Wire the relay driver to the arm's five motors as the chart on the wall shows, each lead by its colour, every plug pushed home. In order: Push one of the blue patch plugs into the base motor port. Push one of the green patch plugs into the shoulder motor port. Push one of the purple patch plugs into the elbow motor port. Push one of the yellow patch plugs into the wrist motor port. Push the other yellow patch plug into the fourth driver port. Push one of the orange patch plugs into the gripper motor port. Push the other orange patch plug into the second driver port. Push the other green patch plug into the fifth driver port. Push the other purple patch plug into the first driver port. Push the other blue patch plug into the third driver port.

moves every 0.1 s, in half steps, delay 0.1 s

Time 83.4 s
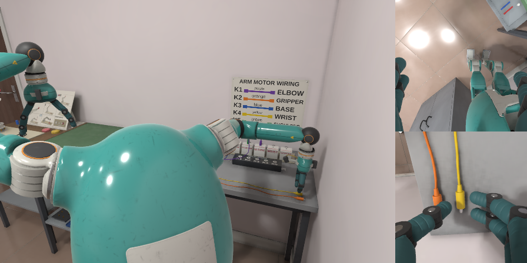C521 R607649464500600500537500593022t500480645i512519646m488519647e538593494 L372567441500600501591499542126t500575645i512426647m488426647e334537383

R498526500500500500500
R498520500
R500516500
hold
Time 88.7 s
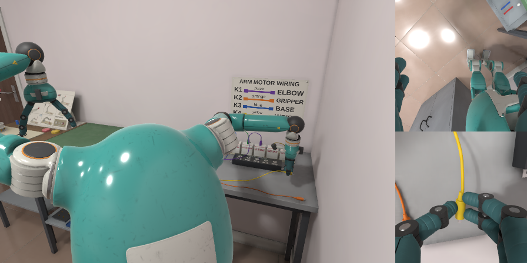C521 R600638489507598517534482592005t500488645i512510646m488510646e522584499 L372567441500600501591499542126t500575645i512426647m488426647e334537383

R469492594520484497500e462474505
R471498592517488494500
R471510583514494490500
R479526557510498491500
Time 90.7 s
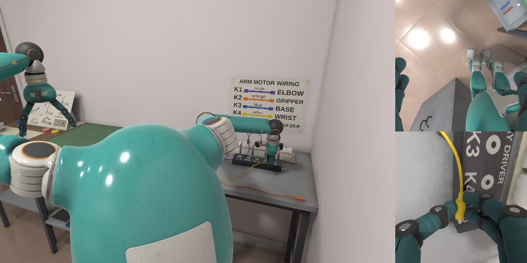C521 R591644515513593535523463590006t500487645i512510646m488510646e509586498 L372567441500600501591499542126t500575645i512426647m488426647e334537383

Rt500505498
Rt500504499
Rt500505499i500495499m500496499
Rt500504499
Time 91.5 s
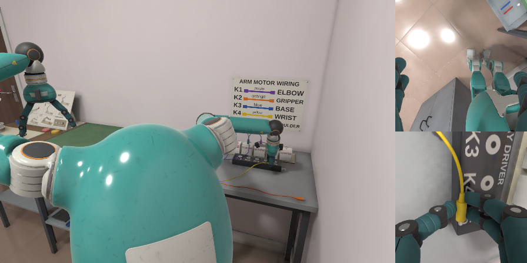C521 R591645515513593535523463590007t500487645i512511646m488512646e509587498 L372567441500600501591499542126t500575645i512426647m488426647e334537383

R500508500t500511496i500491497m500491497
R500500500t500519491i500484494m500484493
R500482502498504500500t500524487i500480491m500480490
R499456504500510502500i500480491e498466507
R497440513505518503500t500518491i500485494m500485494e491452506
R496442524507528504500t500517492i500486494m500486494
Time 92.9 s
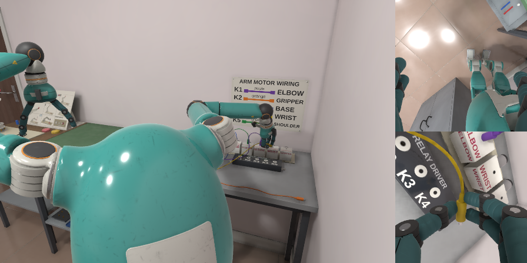C521 R590624529531585543564448556006t500488645i512511646m488511646e496572498 L372567441500600501591499542126t500575645i512426647m488426647e334537383

R503490522522530497500
R503492522522530497500
R503494522524528498500e476498496
R505494521526526498500e480500495
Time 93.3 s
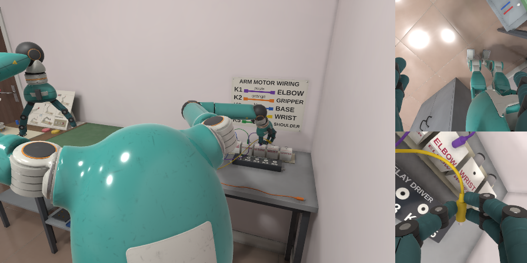C521 R591622535542577548573440531006t500488645i512511646m488511646e491572497 L372567441500600501591499542126t500575645i512426647m488426647e334537383

R507496519528524497500e482508494
R509496518530524497500
R511502518530522497500
R511502520531518499500
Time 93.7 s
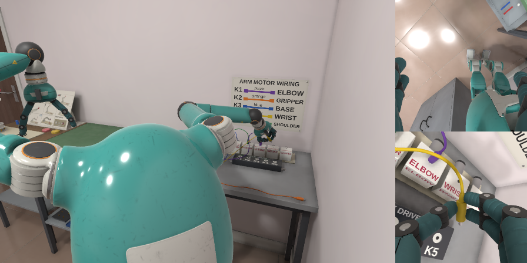C521 R592621538551566554576435507006t500488645i512511646m488511646e488574496 L372567441500600501591499542126t500575645i512426647m488426647e334537383

R513502518533514500500
R514504517535512500500
R514506515537508501500
R514508515538504503500
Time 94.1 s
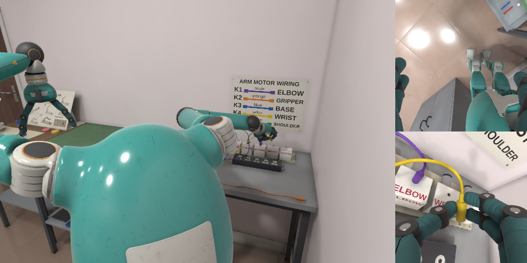C521 R595621542558552562575436483006t500488645i512511646m488511646e487580495 L372567441500600501591499542126t500575645i512426647m488426647e334537383

R516508515536502506500
R518508514537498507500e524540498
R517510512537494507500
R517510512535492508500
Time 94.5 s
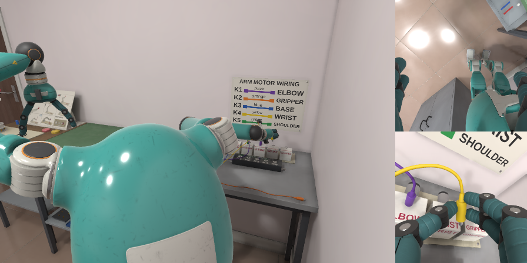C521 R599622546557534575578449464006t500488645i512511646m488511646e493593494 L372567441500600501591499542126t500575645i512426647m488426647e334537383

R515512513533490510500
R514512513534488512500
R513514511532488515500
R513514511532486515500e545524499
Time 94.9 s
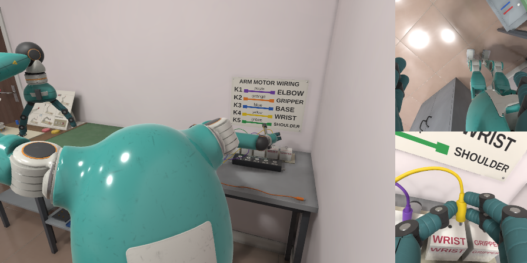C521 R602625549548518586585465460006t500488645i512511646m488511646e501601493 L372567441500600501591499542126t500575645i512426647m488426647e334537383

R513512511532486515500e546530495
R511514512530486515500e543544483
R509520510524486515500e535552475
R506528507517490510500e526554473
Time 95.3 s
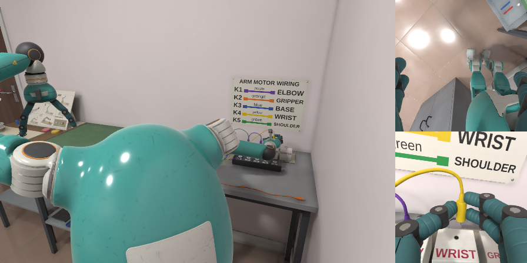C521 R604627552537503593592484463006t500488645i512511646m488511646e510609490 L372567441500600502591499542126t500575645i512426647m488426647e334537383

R503524503510494506500e514540480
R500512502e504518491
hold
hold
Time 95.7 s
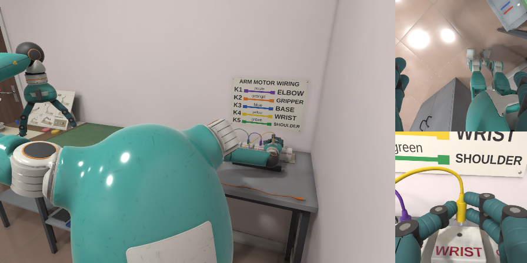C521 R604631553534498594594490466006t500488645i512511646m488511646e512615488 L372567441500600501591499542126t500575645i512426647m488426647e334537383

hold
R500506498
R497512497498502500500
R497516497
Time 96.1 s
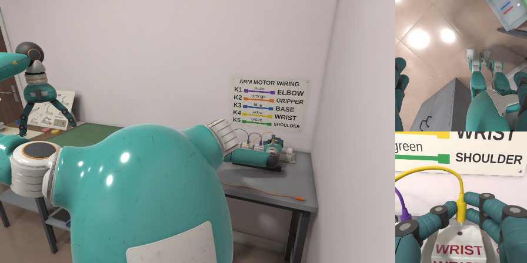C521 R604632552534499594593490466006t500488645i512511646m488511646e512615487 L372567441500600501591499542126t500575645i512426647m488426647e334537383

R500514498e499518488
R502514500e502524483
R500512500e501520485
R500514500
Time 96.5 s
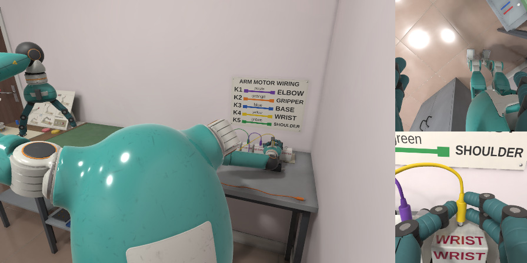C521 R604635552534499594593490466006t500488645i512511646m488511646e512619485 L372567441500600501591499542126t500575645i512426647m488426647e334537383

R500518500t500519490i500484493m500484493
R500522500t500521489i500482492m500482492
R500526498t500524487i500480491m500481491
R500528498
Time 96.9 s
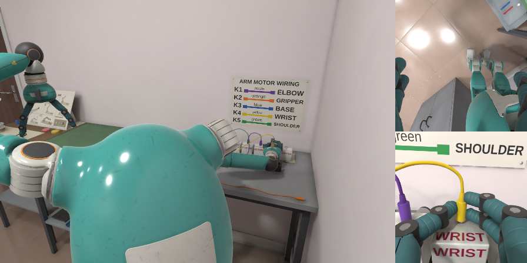C521 R604636552535498594593490465006t500488645i512511647m488511646e512620483 L372567441501600501591499542126t500575645i512426647m488426647e334537383

R500528500
R500522500
hold
hold
R500512500t500523488i500481491
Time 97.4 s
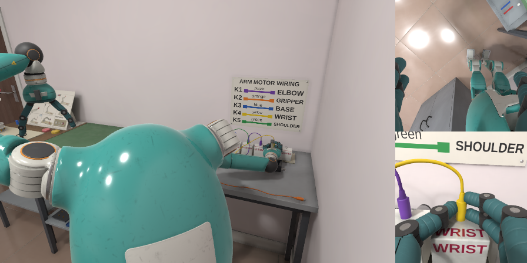C521 R604637552535498594593490465005t500488645i512511646m488511646e513621483 L372567440501600501591499542126t500575645i512426647m488426647e334537383

R500502500t500515492i500488494m500488494
R500502500t500501498i500500498m500500498
R499502494t500493500i500508500m500507500
R489502474t500492501i500509501m500508501
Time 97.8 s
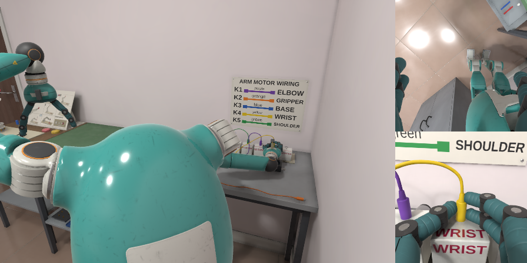C521 R604637552534499594593490466008t500487644i512512646m488512646e512621483 L372567441500600501591499542126t500575645i512426647m488426647e334538383

R482500451499500502500t500492501i500508501m500508501
R476488450488500511500t500496501i500504501m500506501e466492502
R474478459478498520500t500499500i500501500m500504500e465472517
R467472467475500523500m500501500e466460521
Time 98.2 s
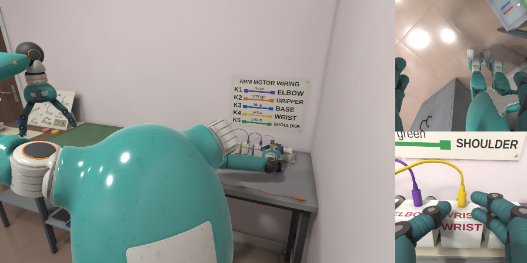C521 R599635543534509594594494467024t500479645i512520647m488521647e505619484 L372567441500600501591499542126t500575645i512426647m488426647e334537383

R462472470471500524500i500499500m500498500
R456472472471500524500
R452474473471502524500
R447474476470504522500
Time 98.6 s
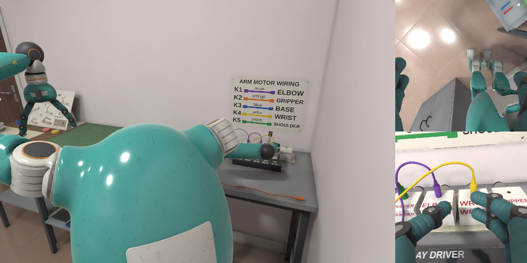C521 R590630536531534589594503466023t500479645i512519647m488520647e497610488 L372567441500600501591499542126t500575645i512426647m488426647e334537383

R445476476470504522500
R443478477470504522500e456440515
R441478479468506520500
R438478482468508520500
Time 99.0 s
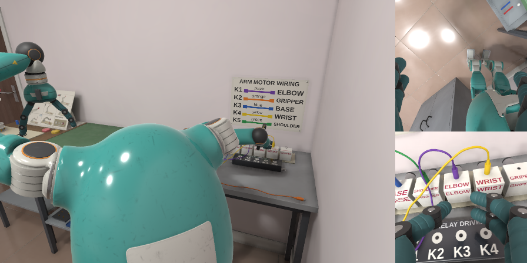C521 R578626531527557577591509461023t500479645i512519647m488519647e487598490 L372567441500600501591499542126t500575645i512426647m488426647e334537383

R436480481468510520500
R436482481470510520500
R436482483469510518500
R434484483469512518500
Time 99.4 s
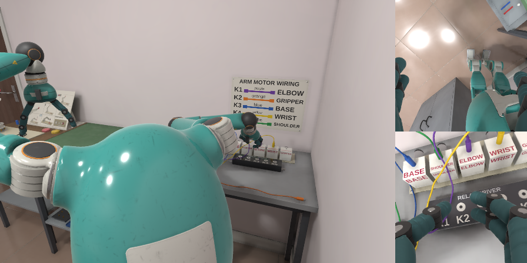C521 R564622526523576560586512451023t500479645i512519647m488519647e476585489 L372567441500600501591499542126t500575645i512426647m488426647e334537383

R430486484469514518500
R428488485469514518500
R426490485469514518500
R424490486469514518500
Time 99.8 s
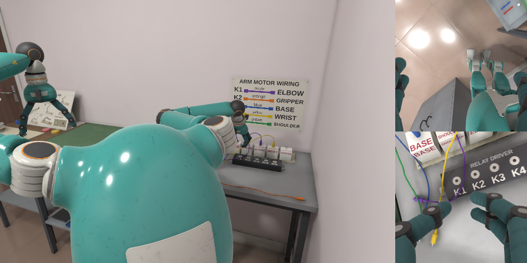C521 R548619522518590540579511440023t500479645i512519647m488519647e465576483 L372567441500600501591499542126t500575645i512426647m488426647e334537383

R420494485469514516500
R418496485471516515500
R414502484471516517500
R414514486471516517500
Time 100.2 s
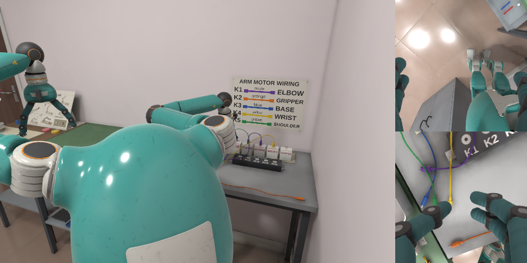C521 R530619518510598518570506429023t500479645i512519647m488519647e457571477 L372567441500600501591499542126t500575645i512426647m488426647e334537383

R421526488471514517500
R449538494477510514500
R475542498486508510500
R492528500493504506500
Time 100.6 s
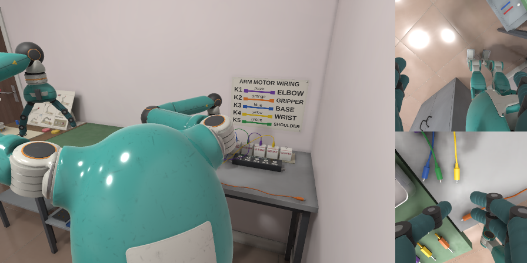C521 R518626516501600501564500423023t500479645i512519647m488519647e455573475 L372567441500600501591499542126t500575645i512426647m488426647e334537383

R498510499
hold
hold
R506524509
